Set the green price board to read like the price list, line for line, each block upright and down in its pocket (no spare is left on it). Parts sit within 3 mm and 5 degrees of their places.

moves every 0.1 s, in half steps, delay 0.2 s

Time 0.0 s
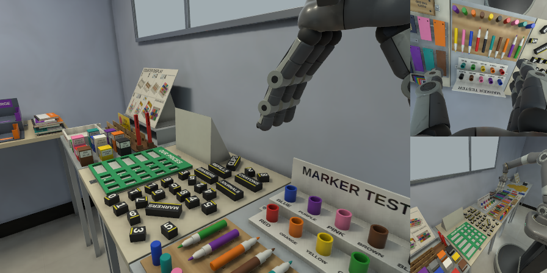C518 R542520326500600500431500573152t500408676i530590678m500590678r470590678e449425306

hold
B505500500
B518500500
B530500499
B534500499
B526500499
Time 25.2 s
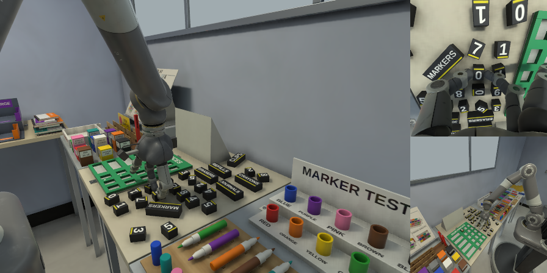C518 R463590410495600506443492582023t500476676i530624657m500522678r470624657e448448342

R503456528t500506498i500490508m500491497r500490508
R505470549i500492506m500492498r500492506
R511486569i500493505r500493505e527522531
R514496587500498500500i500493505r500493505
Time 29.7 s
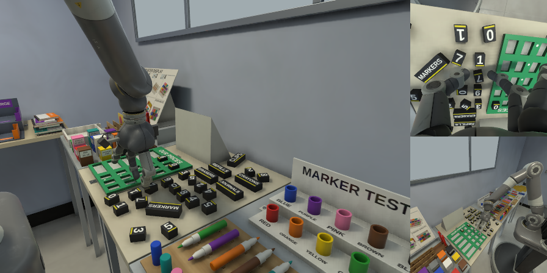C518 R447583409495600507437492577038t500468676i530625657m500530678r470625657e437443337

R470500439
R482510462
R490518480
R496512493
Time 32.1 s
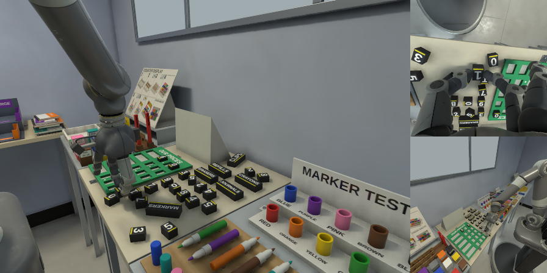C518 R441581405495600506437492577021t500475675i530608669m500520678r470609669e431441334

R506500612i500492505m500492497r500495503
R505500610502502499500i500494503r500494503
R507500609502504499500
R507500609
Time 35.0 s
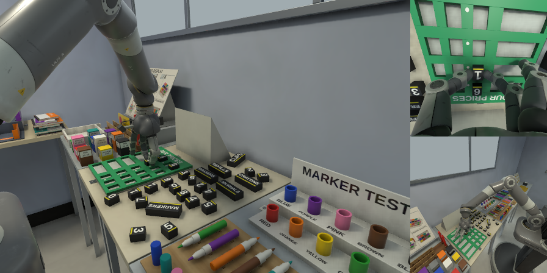C518 R444589465496600506441493581022t500475676i530594677m500521678r470595676e448469377

R501488497t500495500m500504500e508498494
R507476492500506500500t500490500i500515492m500511500r500514493e500486487
R515466485500512500500t500492500i500520489r500517491e495478478
R536474465500528500500i500522486r500517490
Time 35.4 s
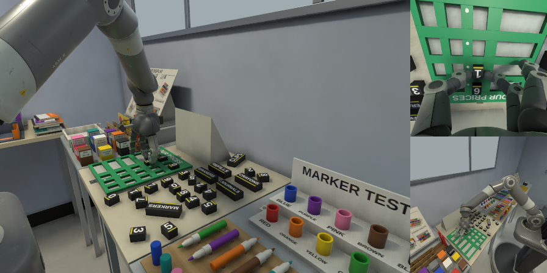C518 R445587465496600506442493581030t500471676i530594676m500525678r470595676e449468375

R558492443501548502500i500517488r500516489
R576500425501562502500i500511491r500513490
R585500415498570501500i500507494m500501500r500509492
R587498412498572501500r500505496
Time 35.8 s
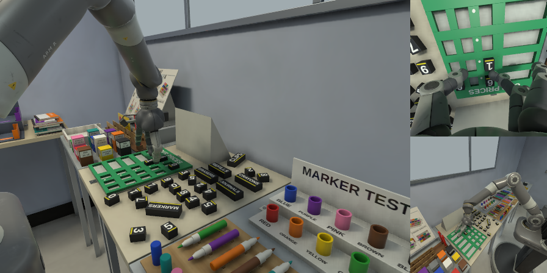C518 R454583455497600508466492594046t500464676i530619661m500533678r470618663e449460365

R589500411500574500500
R589500411500574500500i500501499
R587500412497572499500
R588500414497572499500
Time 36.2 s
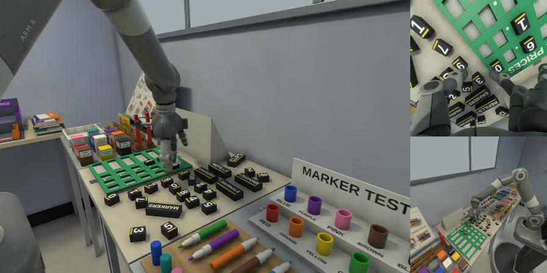C518 R474583436501600508523492597047t500464676i530624657m500534678r470625657e448453355

R585500417500570500500
R573500428500560500500
R556502444497546499500
R535510464497530499500
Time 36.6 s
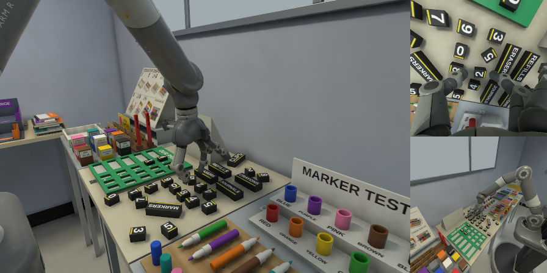C518 R493583417505600506570492571047t500464676i530624657m500534678r470625657e448451349

R519518481499516498500
R509514491
R502504499
hold
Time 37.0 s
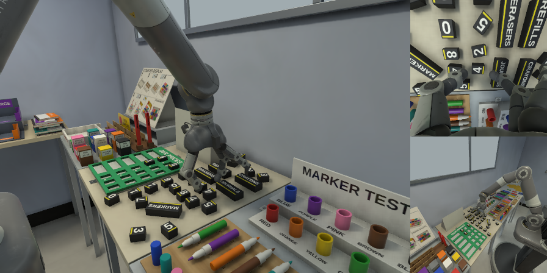C518 R500586410506600504583492555047t500464676i530624657m500534678r470625657e449452349

R500498500500500500500
R500502500t500504500m500496500
R498514501t500505500
R498526501m500496500
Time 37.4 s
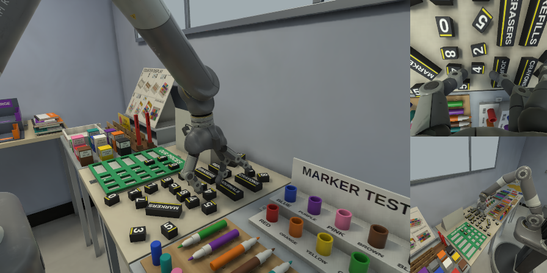C518 R500586410507600504583492555047t500464676i530624657m500534678r470625657e449452349

R500526500t500505500m500496500
R500518500t500504500m500496500
R498508501t500504500m500496500
Rt500504500m500496500
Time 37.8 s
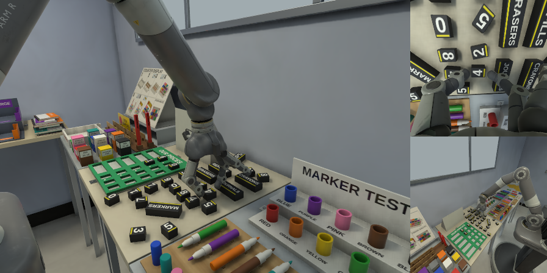C518 R500591410506600504583492555036t500469676i530624657m500529678r470625657e452453351

R500500500t500504500m500496500
R502498499t500501499i500499501m500497499
R500486500t500504499i500497503m500492498r500496503
R498470501500498500500i500493506m500492497r500493506
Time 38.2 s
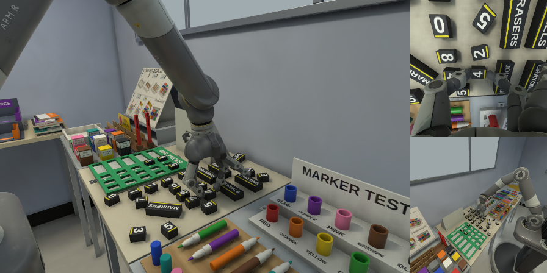C518 R500591410507600504583492555031t500472676i530624657m500527678r470625657e452454351

R497458506500488500500t500506499i500492506m500491498r500493506
R491456514500476500500i500492506r500492506
R483468524500456500500i500492506m500492498r500492506
R474486536498438501500i500492505r500492506
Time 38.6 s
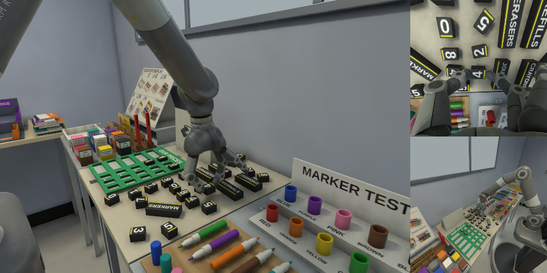C518 R499584411506600505579492561030t500472676i530617663m500525678r470618663e448451348

R468498546498422501500i500492505r500492505
R464500552500412500500i500492505r500492505
R462500553500408500500i500492504
R462500553501408502500i500492504r500493504e533520508
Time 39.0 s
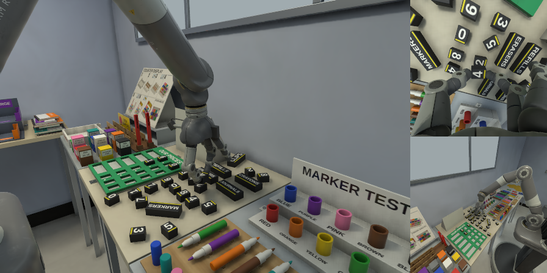C518 R493581420503600507538493592029t500473676i530608669m500525678r470608670e451452348

R463500555501406502500i500493504e537524510
R465500554500406500500
R462500553500408500500i500496503r500497501
R461500554501408502500i500496502
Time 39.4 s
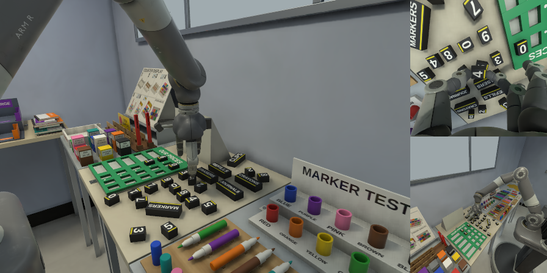C518 R485581432497600507467493594029t500473676i530599674m500525678r470601674e458457351

R462500556501408502500r500498501
R462500556502408499500r500497501
R462500556502408499500
R461500554500408500500
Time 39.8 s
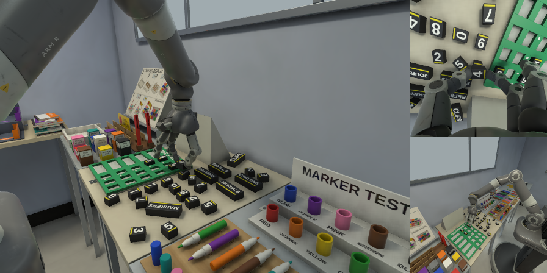C518 R476581444493600503414492550029t500473676i530595676m500525678r470598675e463465358

R462500556500406500500
R463502555502410499500
R468510546502424499500
R475520534500440500500
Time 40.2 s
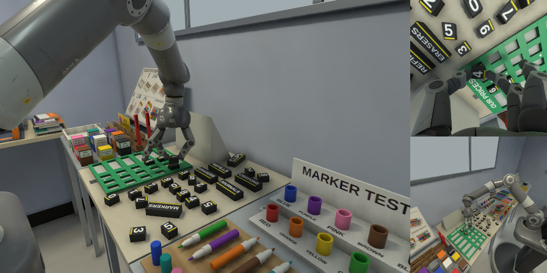C518 R468581456492600498402492480029t500473676i530594676m500525678r470595676e465474368

R482524523500460500500
R490524512500478500500
R497514504
hold
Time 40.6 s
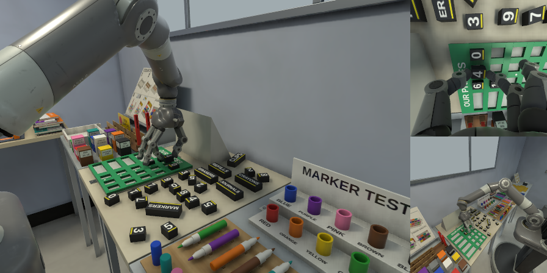C518 R463586463494600495418492443029t500473676i530594676m500525678r470595676e464480375

R500500500503500501500
hold
R500500500500500500500
hold
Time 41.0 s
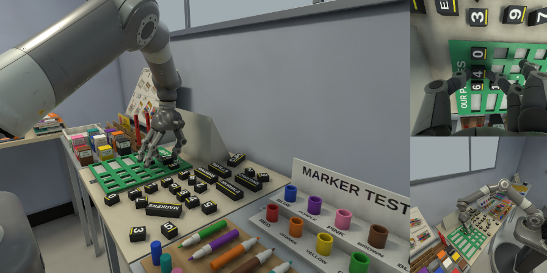C518 R462587463494600496419492441029t500473676i530594676m500525678r470595676e465480375

hold
hold
R502502499
R502506499
R500508500
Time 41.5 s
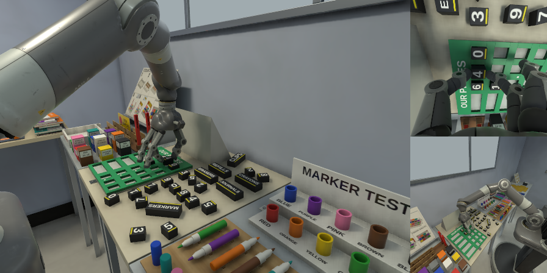C518 R462587463494600496419492441029t500473676i530594676m500525678r470595676e465480375

R500508500
R500506500
R500504500
hold
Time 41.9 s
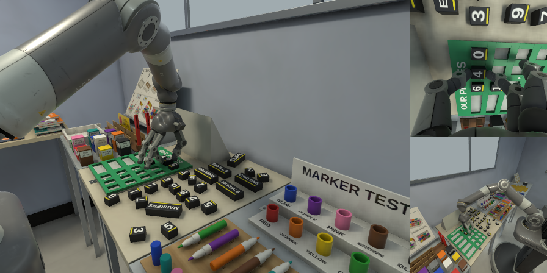C518 R463589463494600496419492442029t500473676i530594676m500525678r470595676e465481375

hold
hold
R500500500t500503499m500496499
R500502500t500499500m500499500
Rt500498500m500502500
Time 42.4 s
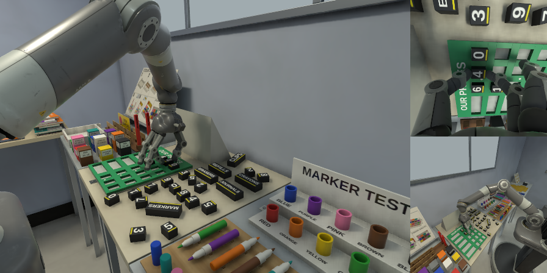C518 R463589463494600496419492442030t500473676i530594676m500526678r470595676e465481376

R500500500t500497500m500503500
R500496500t500496500m500504500
R501488497t500492500i500509496m500506500r500508496
R503474489500504500500i500517491r500519490
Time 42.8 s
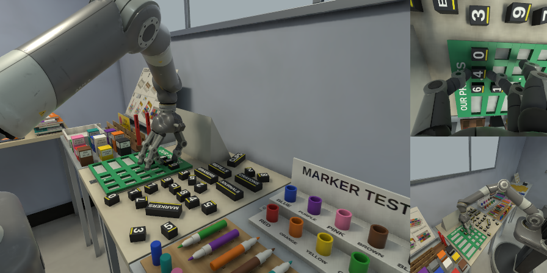C518 R463589463494600496419492442035t500470676i530594676m500529678r470595676e465481376

R505466475500508500500i500517490r500520488
R515476443500520500500i500516489r500516489e513460446
R524492411500534500500i500514489r500510491
R534498392501544502500i500511492r500512490
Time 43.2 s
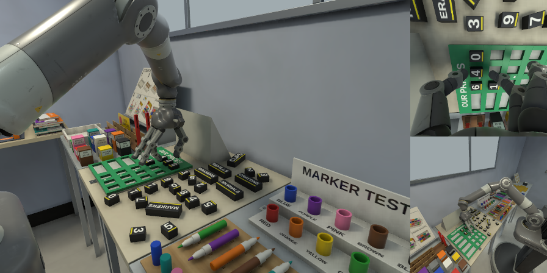C518 R464583457494600496415493448046t500464676i530612666m500534678r470614666e466475369

R541498388501550502500i500507495
R547500396498554501500i500503497r500507494
R549500409498554501500i500501499
R553500425498552501500i500501499
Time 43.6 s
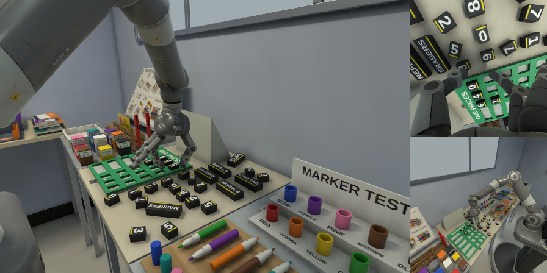C518 R473583433493600500402493483047t500464676i530624658m500534678r470624658e466463350

R555500437498552501500i500504496
R561500452498552501500
R564500467498552501500
R569500482498552501500
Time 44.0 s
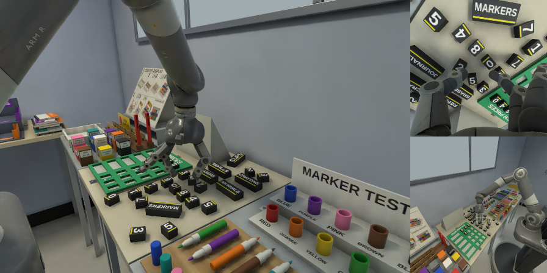C518 R485583419493600503403492524047t500464676i530622659m500534678r470624658e465458340

R571500494500552500500
R574500509500552500500
R579500522499552498500
R583500538499552498500
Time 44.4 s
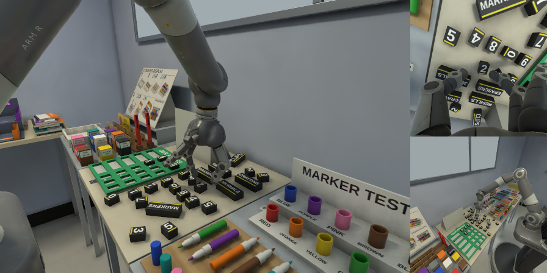C518 R501583418493600505421492561047t500464676i530622660m500534678r470624658e468460340

R585500551500552500500
R590500564500552500500
R591500575501550497500
R577502575501542497500
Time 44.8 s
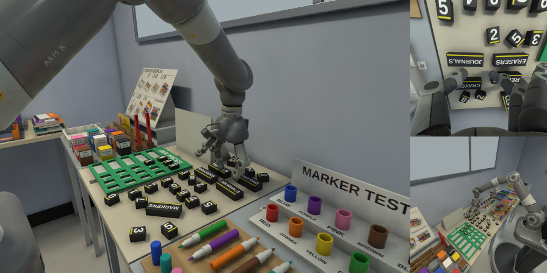C518 R521583428495600506452492587047t500464676i530622660m500534678r470624658e475470350

R562502562501532497500
R540510542501520497500
R523516526502510499500
R510512511502504499500
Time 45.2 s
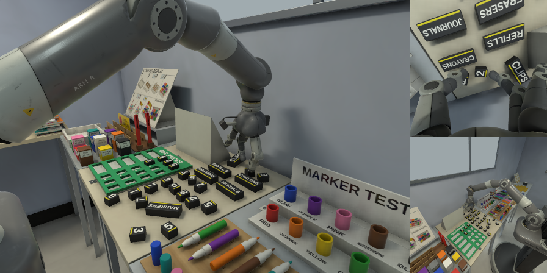C518 R535584442498600507476493597047t500464676i530622660m500534678r470624657e479484363

hold
hold
hold
R501500502
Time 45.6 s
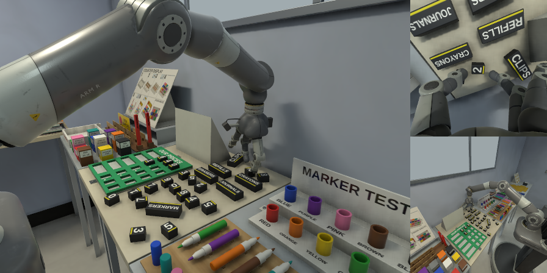C518 R536586443498600508478492597047t500464676i530622660m500534678r470624658e479487364

R500508500t500505500i500503497m500494500
R500522500
R500528500t500505500
R500522500t500505500m500494500
